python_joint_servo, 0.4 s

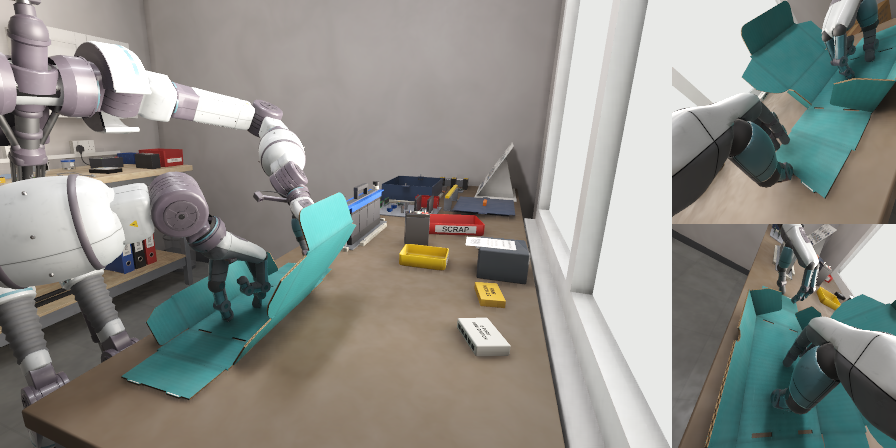R joints 77 29 -66 97 73 -63 -25, 666 70 23, 1 0 -100, 15 99 0, 28, tips 21 25 153, 22 91 154, 9 55 90. L joints 74 79 -79 118 29 -24 50, 637 339 28, 25 -10 -96, -89 38 -26, 32, tips 16 -31 153, 29 -84 155, 6 -83 155. Torso joints 471. Base. Camera 1187 -389 364, -53 81 -26, 83 55 0
right.servo_j([1.346, 0.498, -1.150, 1.691, 1.278, -1.102, -0.435])
right.gripper.move(0.028)
right.move_thumb(0.021, 0.025, 0.153)
right.move_index(0.022, 0.091, 0.154)
right.move_middle(0.009, 0.055, 0.090)
left.servo_j([1.299, 1.374, -1.380, 2.058, 0.508, -0.418, 0.864])
left.gripper.move(0.032)
left.move_thumb(0.016, -0.031, 0.153)
left.move_index(0.029, -0.084, 0.155)
left.move_middle(0.006, -0.083, 0.155)
torso.move(0.471)
base.move(0.000, 0.000, 0.000)

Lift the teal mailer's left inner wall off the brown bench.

right.servo_j([1.332, 0.497, -1.157, 1.675, 1.276, -1.087, -0.455])
right.gripper.move(0.029)
right.move_thumb(0.021, 0.024, 0.153)
right.move_index(0.022, 0.092, 0.154)
right.move_middle(0.009, 0.055, 0.091)
left.servo_j([1.306, 1.371, -1.376, 2.062, 0.520, -0.425, 0.862])
left.gripper.move(0.018)
left.move_thumb(0.027, -0.034, 0.153)
left.move_index(0.030, -0.083, 0.154)
torso.move(0.470)
